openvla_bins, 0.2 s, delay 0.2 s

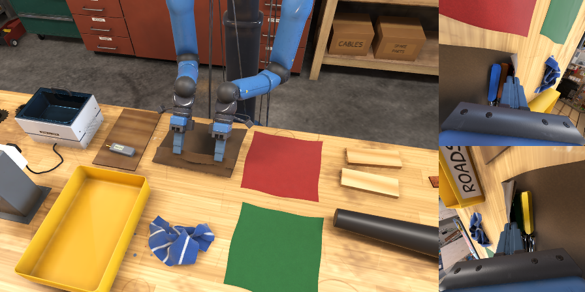R -149 14 1111, -14 97 18, 21 -15 97, 2. L -2 39 1082, -13 97 18, -21 15 -97, 2. Camera 1799, -4 -62 -78

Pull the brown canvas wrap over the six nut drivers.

129 127 132 118 126 130 0 128 127 131 118 126 130 0
